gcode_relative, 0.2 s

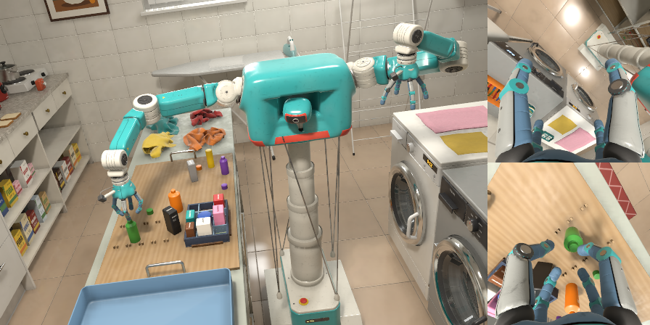R 368 -676 144, 1 0 -100, -100 -5 -1, 53, tips 0 -37 124, 26 0 124, 0 29 124, -26 0 124. L 327 323 422, 0 0 -100, 0 -100 0, 126, tips 0 73 123, 73 0 123, 0 -73 123, -73 0 123. Base. Camera 1693 -225 996, -88 -1 -47, 5 99 -12

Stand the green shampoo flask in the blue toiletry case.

T1 G91 G1 X-1.9 Y-9.0 Z-3.9 A0.2 B0.0 C0.1 S34.9
T1 M100 (thumb) 0.0 8.0 -0.9
T1 M100 (middle) 0.0 -1.4 -0.9
T1 M100 (ring) 1.4 0.0 -0.9
